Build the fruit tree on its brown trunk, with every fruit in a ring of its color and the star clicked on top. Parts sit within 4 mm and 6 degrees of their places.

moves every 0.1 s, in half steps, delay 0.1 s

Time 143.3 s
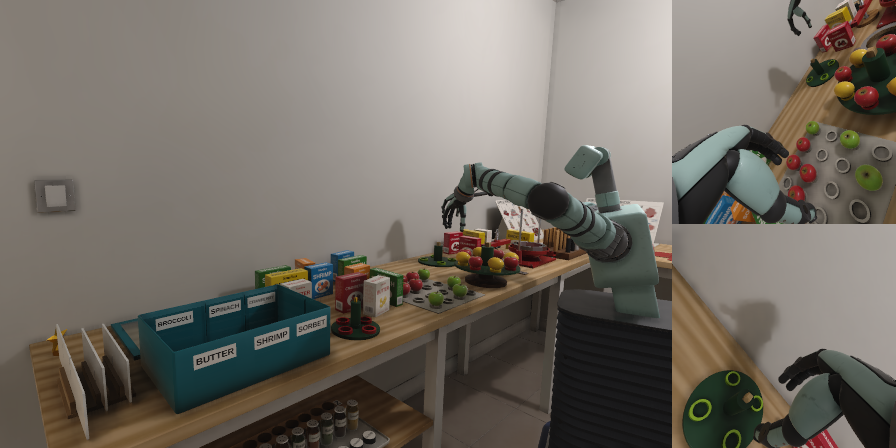C508 R635556721501600499430502571051t513508604i518571605m503572605e724529693 L599547580500600500538500408057t513496604i518426606m504426606e631517491

R466592547503508503500 L473498465500492500500
R476584533501506502500 L485504479
R484572521503504500500 L497504490
R492558512 L502500496498500501500
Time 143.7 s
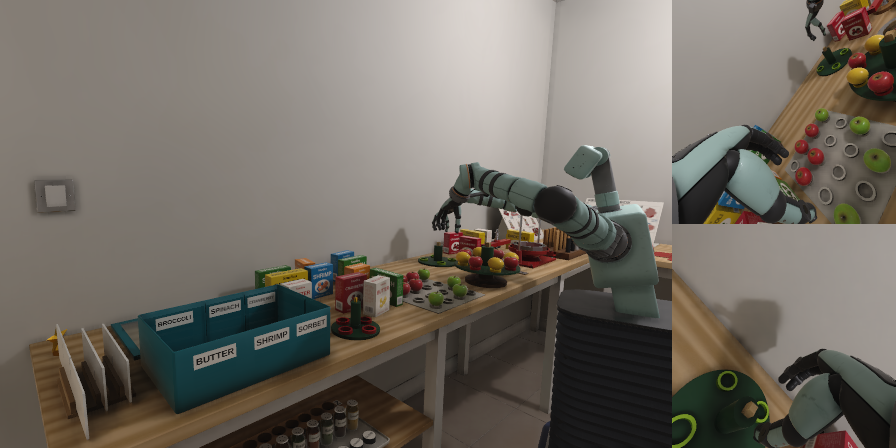C508 R627575730501600499433501574051t513508604i518571605m503572605e714540689 L593548573500600501543500410057t513496604i518426606m504426606e633519487

R498542507
R501526502
R502512499
R503500497
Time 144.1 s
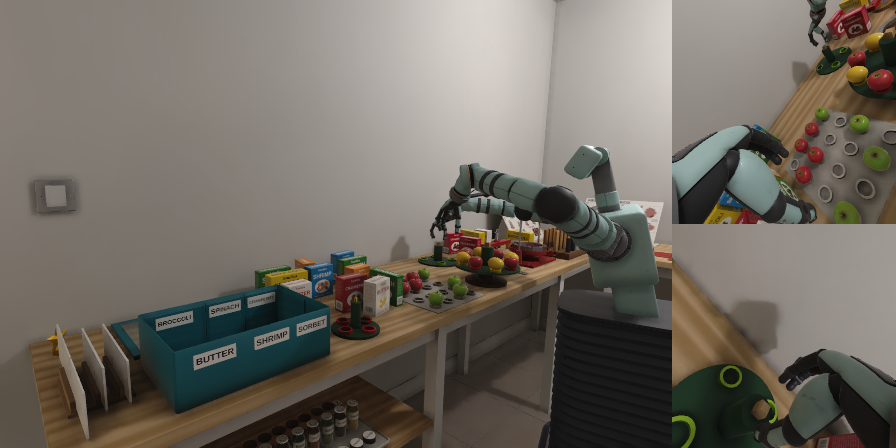C508 R626584732501600500434500575051t513508604i518571605m503572605e712545688 L593548573500600500543500410057t513496604i518426606m504426606e633519487

hold
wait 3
L504496502
hold
hold
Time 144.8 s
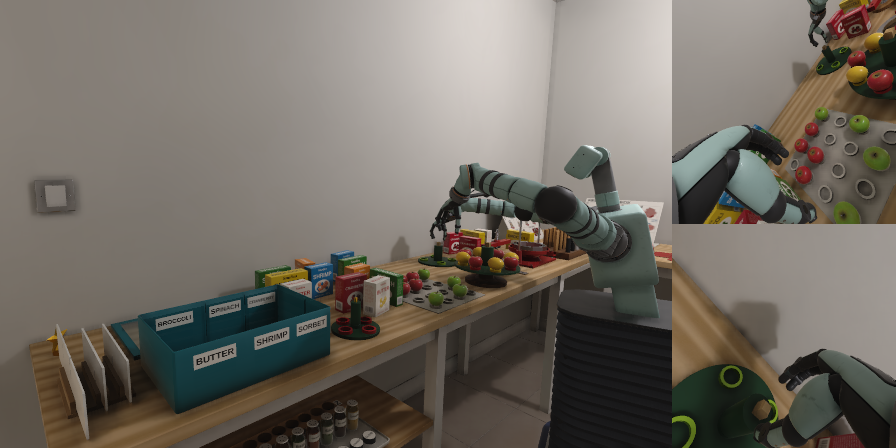C508 R626584732501600500434500575051t513508604i518571605m503572605e712545688 L593548573500600500543500410057t513496604i518426606m504426606e633519487

hold
R504516499
R504534499
R504546499
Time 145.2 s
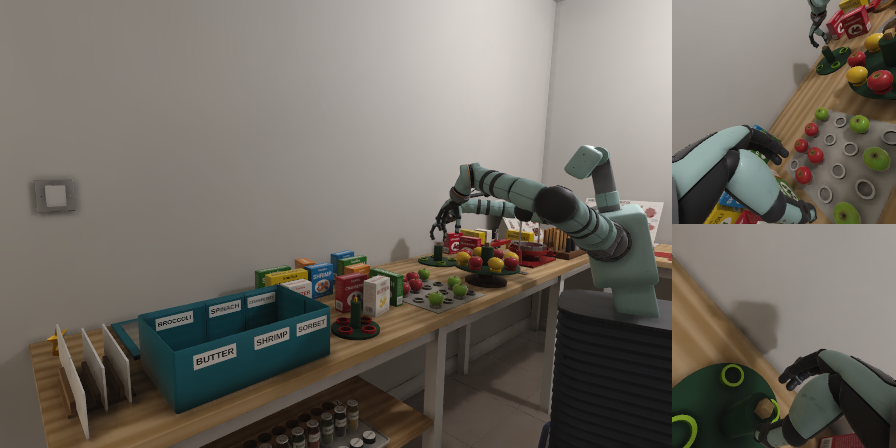C508 R626587732501600500434500575051t513508604i518571605m503572605e712546689 L593548573500600500543500410057t513496604i518426606m504426606e633519487

R504550499498502501500t500503500i500497500m500497500
R506540498t500505500i500495500m500495500
R504524499t500505500i500495500
R503510497t500505500i500495500m500495500
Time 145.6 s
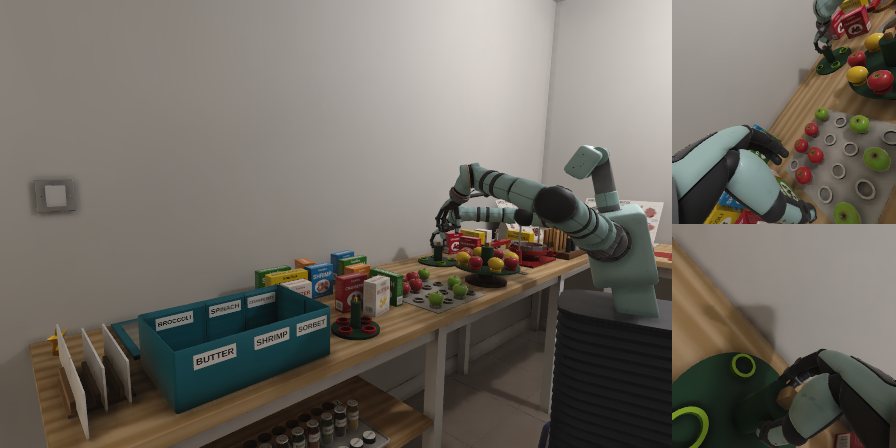C508 R627597732500600500434501575045t513510604i518568605m503569605e713551689 L593548574500600500543500410057t513496604i518426606m504426606e633519487

Rt500504500i500495500m500495500
Rt500499500i500495500m500495500
Ri500495500m500495500
Ri500501500m500495500
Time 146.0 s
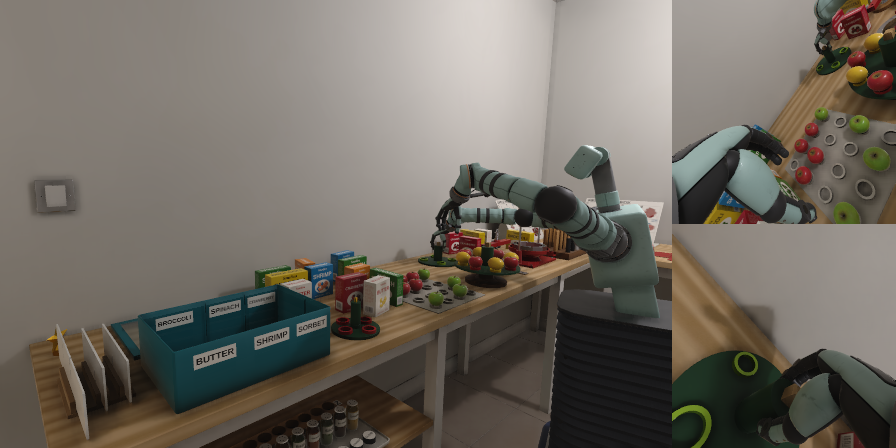C508 R626598732500600500434500575039t513512604i518563605m503563605e712552689 L593548573500600500543500410057t513496604i518426606m504426606e633519487

Rm500495500 L503498500
Rt500503500i500498500m501500500
Rt501508499i500494499m500500499
Rt501512499i500492499m500499499
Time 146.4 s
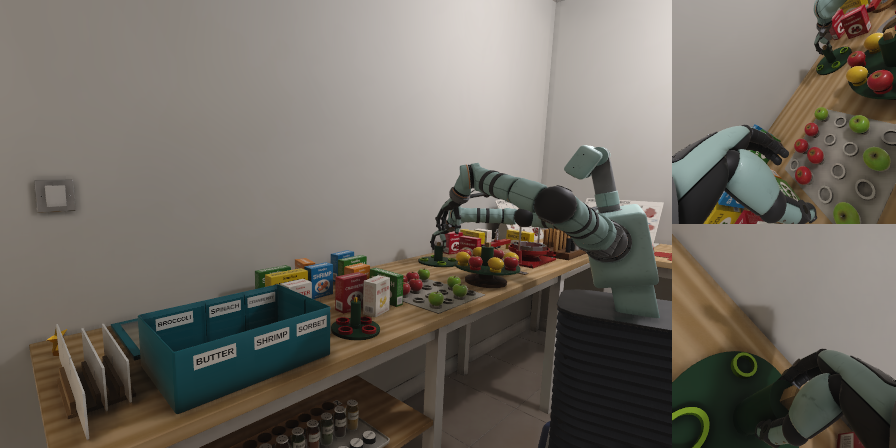C508 R626598732500600500434500575039t513510604i518563605m503561605e712552689 L593548574500600500543500410057t513496604i518426606m504426606e633519487

Rt501510499m500497499
R504494499t500510499i500493499m500496499
R504482499
R503466497
R505442491t501511499
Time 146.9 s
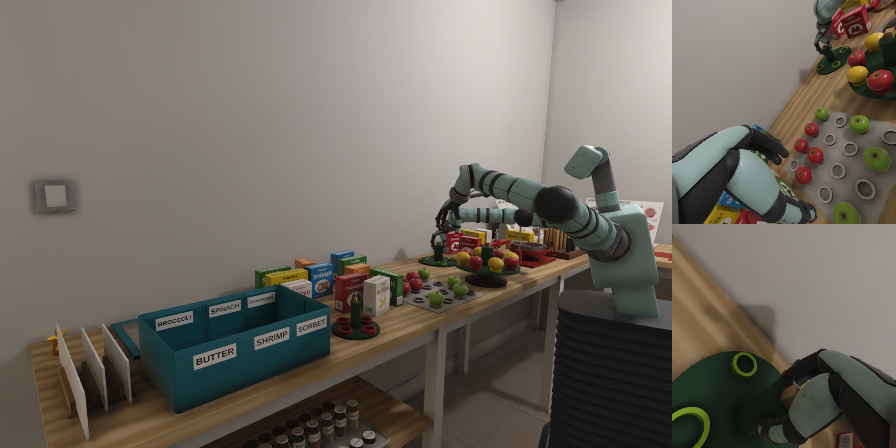C508 R627597732500600500434501575036t513512604i518561605m503561605e713551689 L593548574500600500543500410057t513496604i518426606m504426606e633519487

R507420481t501513498i499492498
R512406461t501514498i499491498m500496499e514454507
R518404441e525450511
R522408424e526454509
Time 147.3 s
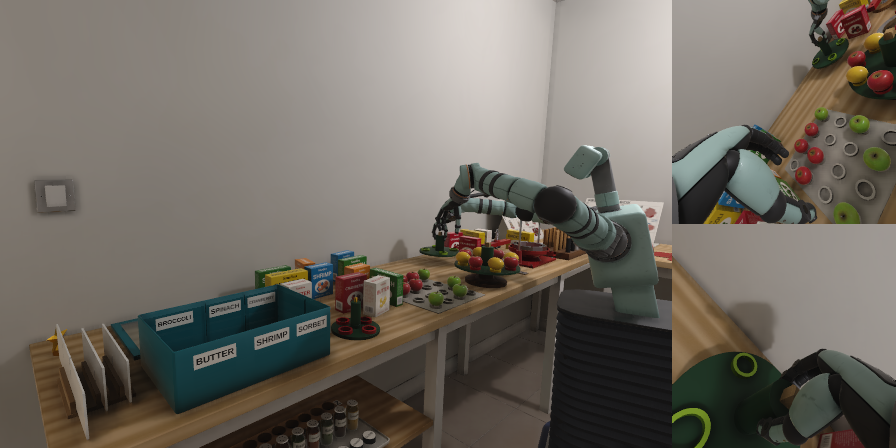C508 R627582727500600500434500575036t512512604i518561605m503561605e715544691 L593548574500600500543500410057t513496604i518426606m504426606e633519487

R523416415e519458505
R524424410e516456500
R524430407e510460497
R522442414e502464493
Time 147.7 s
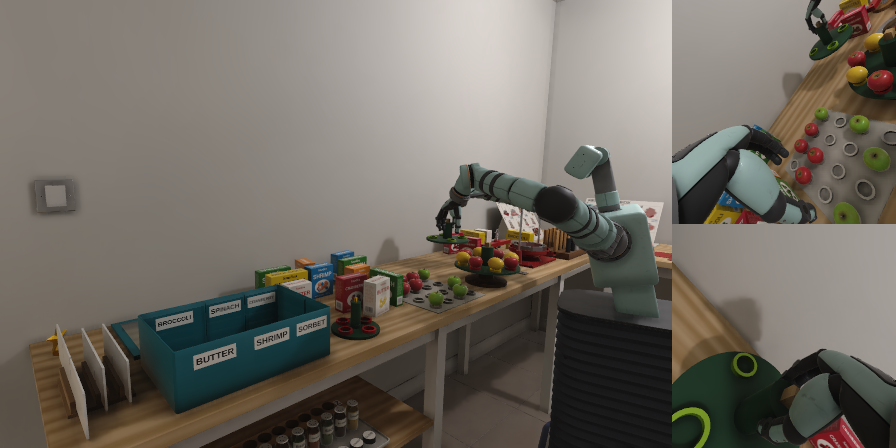C508 R632564710500600500434500575036t512513604i518561605m503561605e722533693 L593548574500600500543500410057t513496604i518426606m504426606e633518487

R520454424
R519468435
R515478446
R510490463
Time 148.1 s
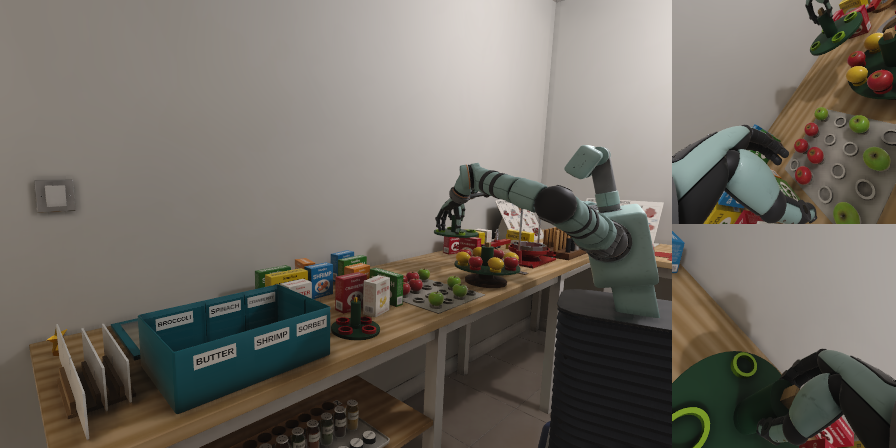C508 R636554693500600500434500575036t512513604i518561605m503561605e724526692 L593548574500600500543500410057t513496604i518426606m504426606e633518487

R508498478
R507500489
hold
hold
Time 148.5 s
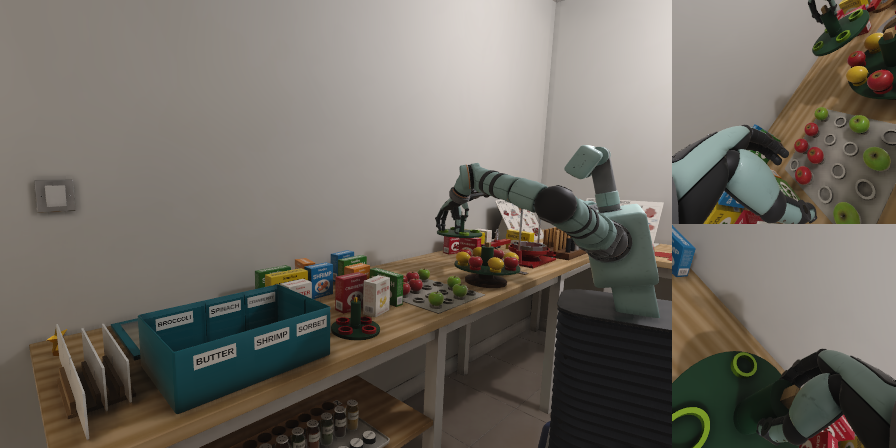C508 R637554688500600500434500576036t512513604i518561605m503561605e724525691 L593548574500600500543500410057t513496604i518426606m504426606e633518487

hold
B500503495
B500512482
B501524464
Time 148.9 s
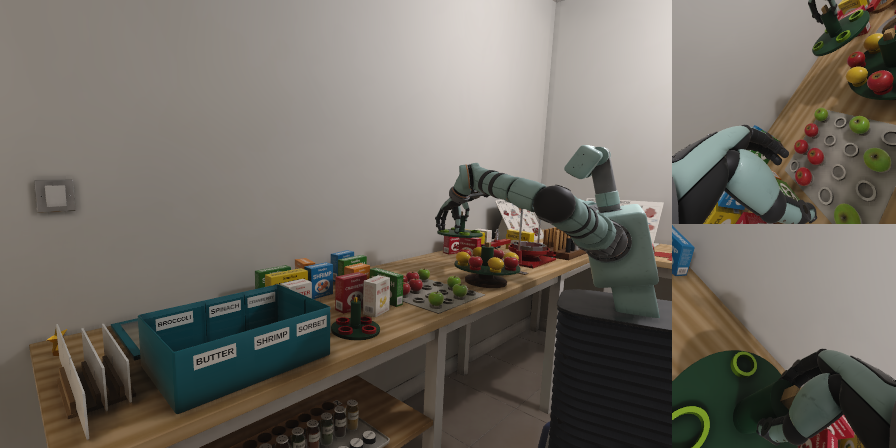C508 R639554688500600499435500576036t513513604i518561605m503561605e724525691 L593548575500600500542500409057t513496604i518426606m504426606e632518487

B502534450
B503540442
B503541441
B502535448
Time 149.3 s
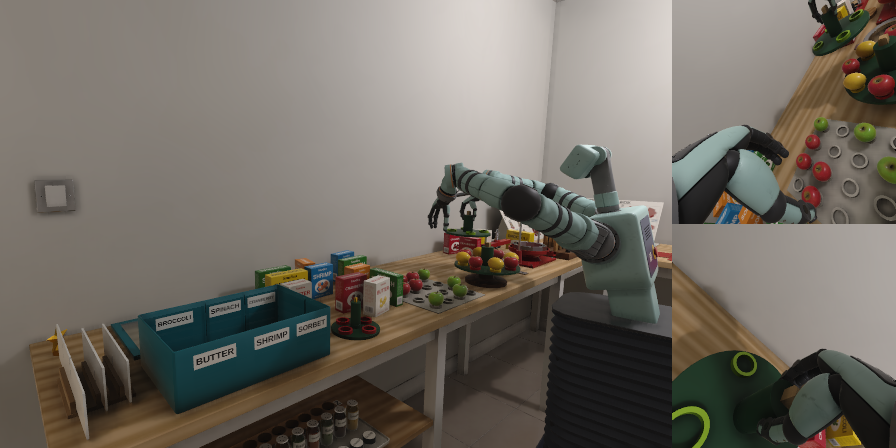C508 R649554691500600500448500585036t513513604i518561605m503561605e734525682 L587548586500600500528500404057t513496604i518426606m504426606e614519493

B501526461
R509496505 B500514479
hold
hold
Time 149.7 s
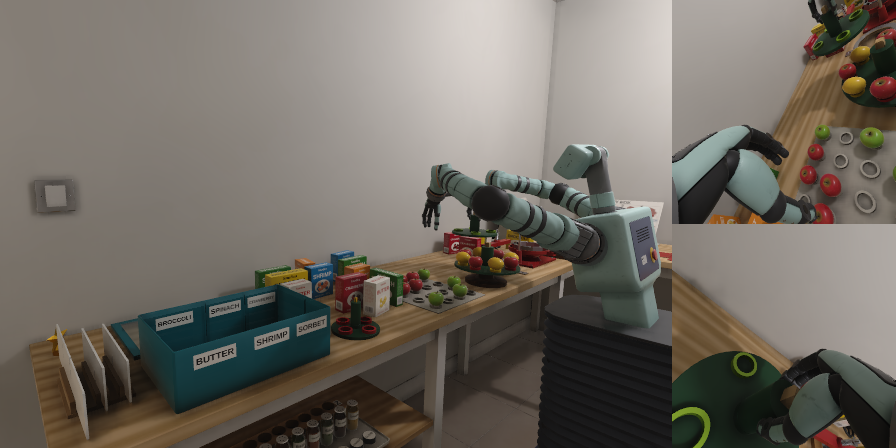C508 R656554692500600500457500590036t512513604i518561605m503561605e741525673 L584548594500600500518500402057t513496604i518426606m504426606e600518500

hold
hold
hold
hold
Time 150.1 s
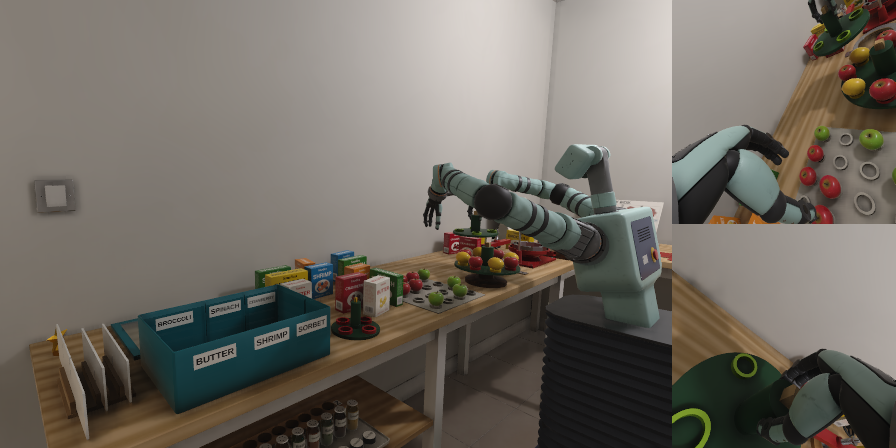C508 R657554692500600499456500590036t512513604i518561605m503561605e741525673 L584548594500600500518500402057t513496604i518426606m504426606e600518499

hold
hold
R504486486
R503478466500498500500
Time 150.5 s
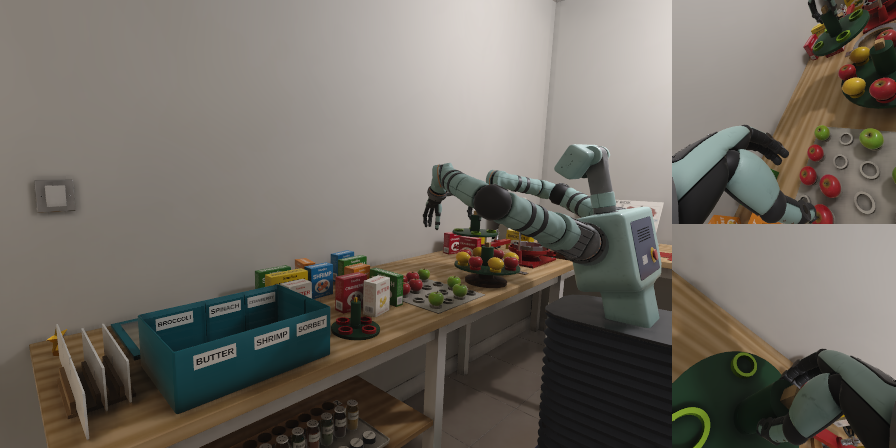C508 R656554692500600499456501590036t512513604i518561605m503561605e741525673 L584548594500600500518500402057t513496604i518426606m504426606e600518499

R500476438500492500500
R498478410500486500500
R500484391500482500500
R499492383500480500500
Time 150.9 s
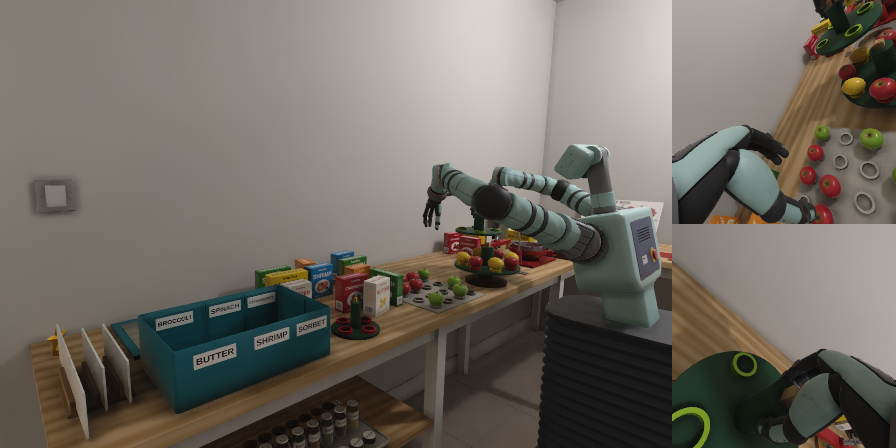C508 R656550676500600500450500586036t513513604i518561605m503561605e740521672 L584548594500600500518500402057t513496604i518426606m504426606e600518499

R500498391498480501500
R501502405497484500500
R501506423499488498500
R501510442500492500500
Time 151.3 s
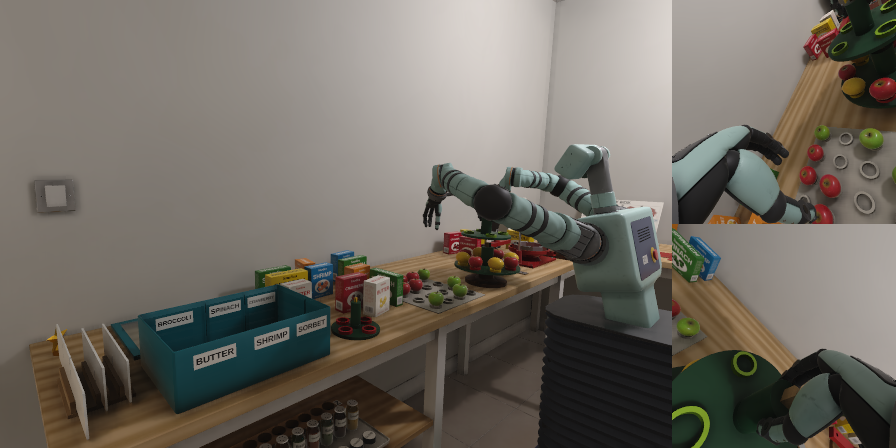C508 R655551654500600500439500579036t512513604i518561605m503561605e737516669 L584548593500600500518500402057t513496604i518426606m504426606e600518499

R502512465498496501500
R502512483
R503508495
hold
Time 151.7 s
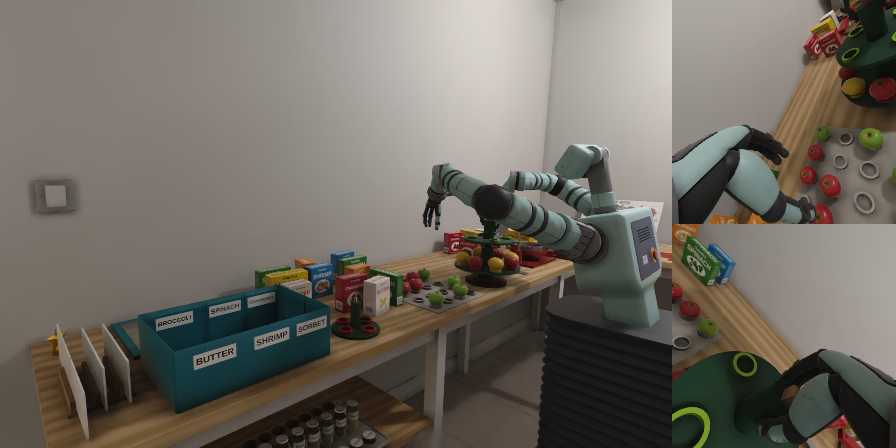C508 R655554647500600500437500577036t512513604i518561605m503561605e735515668 L584548593500600500518500402057t513496604i518426606m504426606e600518499

hold
hold
hold
hold
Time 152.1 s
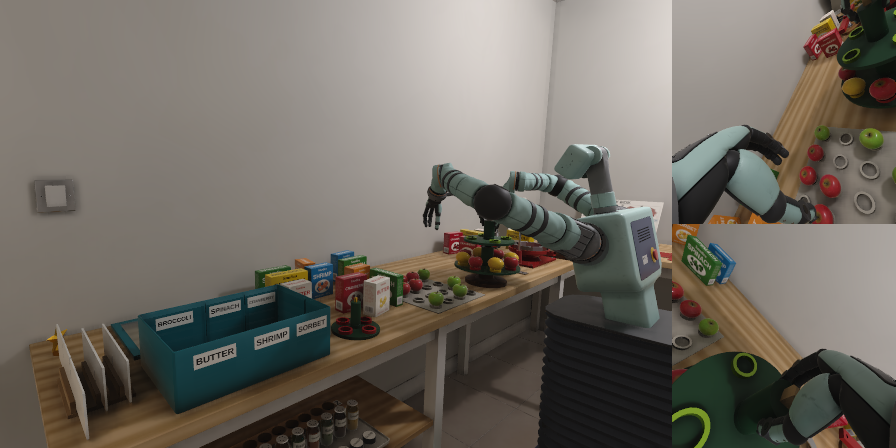C508 R655554647500600500437500577036t512513604i518561605m503561605e735515668 L584548593500600500518500402057t513496604i518426606m504426606e600518499

hold
R503496500
hold
hold
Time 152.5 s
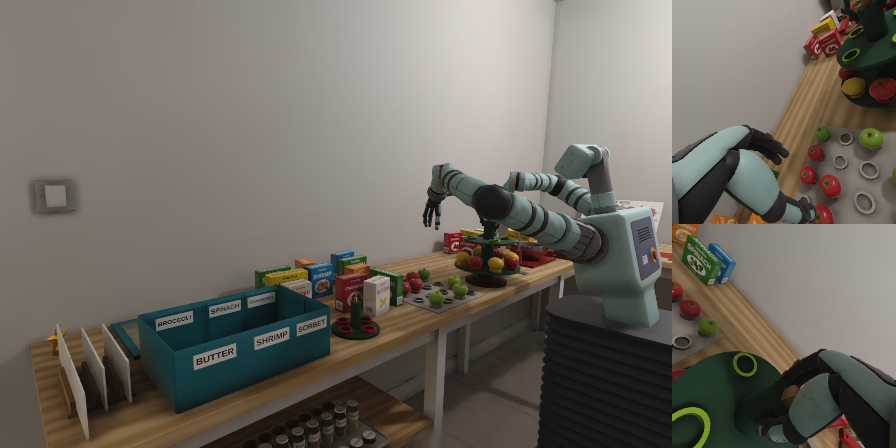C508 R655555648500600499437500577036t512513604i518561605m503561605e735515668 L584548594500600500518500402057t513496604i518426606m504426606e600518499

hold
R502498499
R502502499
R502504499
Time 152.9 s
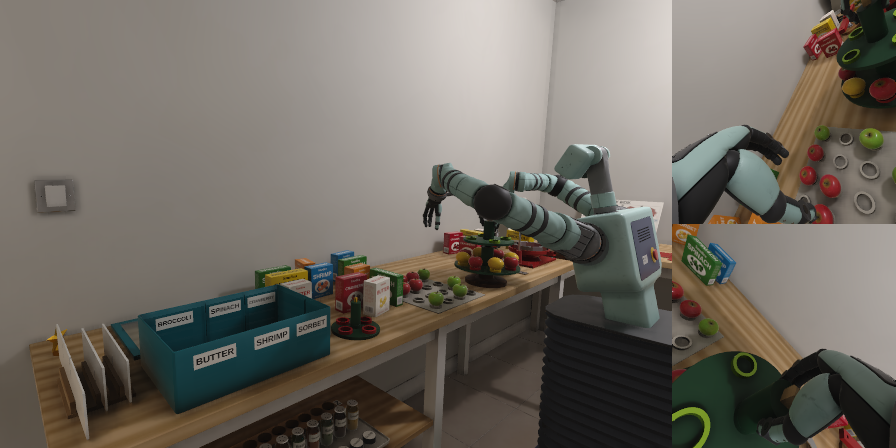C508 R655555647500600500437500577036t512513604i518561605m503561605e734516668 L584548593500600500518500402057t513496604i518426606m504426606e600518499

R503506500
R504506499
R504506499
R504508499
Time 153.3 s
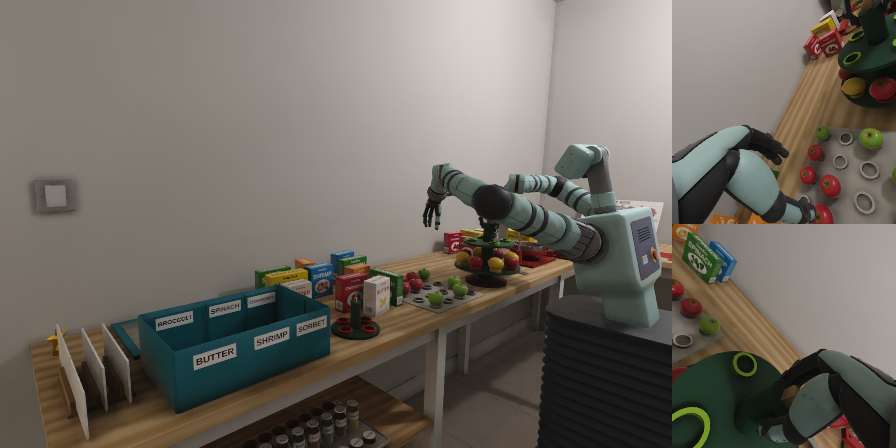C508 R655557647500600500437500577036t512513604i518561605m503561605e734517669 L584548594500600500518500402057t513496604i518426606m504426606e600518499

R503508500
R502506499
R503506497
R504504499
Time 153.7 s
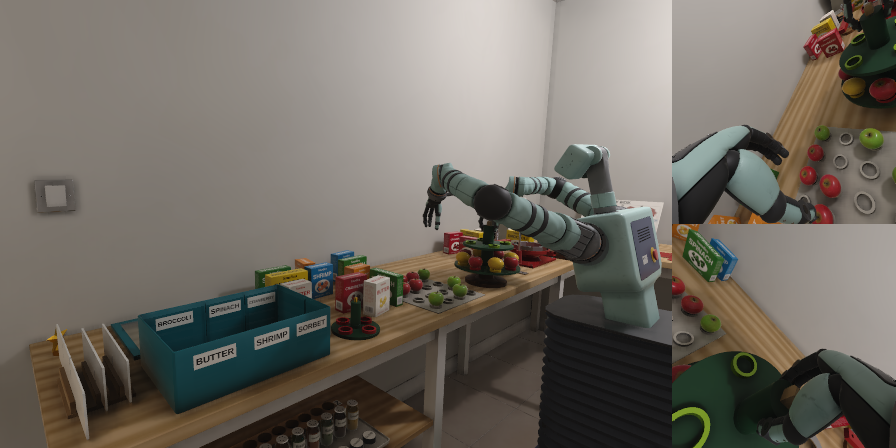C508 R655560647500600500437500577036t512513604i518561605m503561605e734518669 L584548594500600500518500402057t513496604i518426606m504426606e600518499

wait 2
Rt500513498m501496499
Rt500506499i500496499m501498499
Rt500499500i500501500m499500500
Rm499501500
Rt500498500i500502500m500502500
R503496500t500498500i500502500m500503500
Rt500497500i500503500m500504500
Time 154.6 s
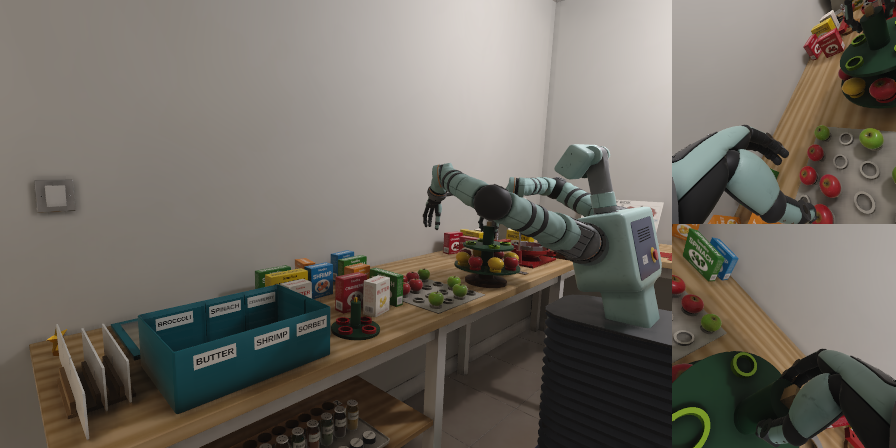C508 R655560647500600500437500577039t513511604i518563605m502562605e734518669 L584548593500600500518500402057t513496604i518426606m504426606e600518500

Rt500495500i500508500m500508500
Rt500497500
Rt500499500m501505500
Lt500501500i500499500m500499500
